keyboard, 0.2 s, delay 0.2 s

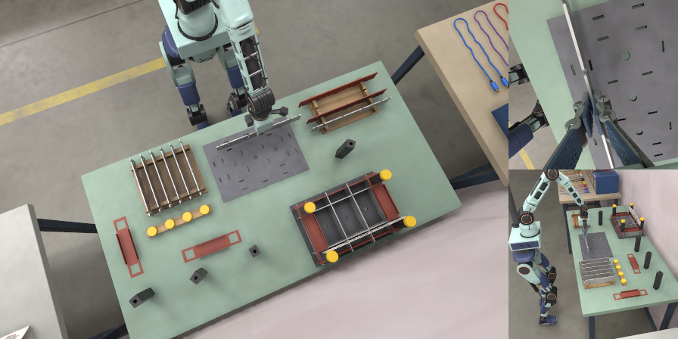R 39 1130 409, 1 100 1, 38 0 -93, 3. Base. Camera 2031, 2 98 22, 100 -2 0

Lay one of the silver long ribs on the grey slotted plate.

> a9 f1 s4 x3
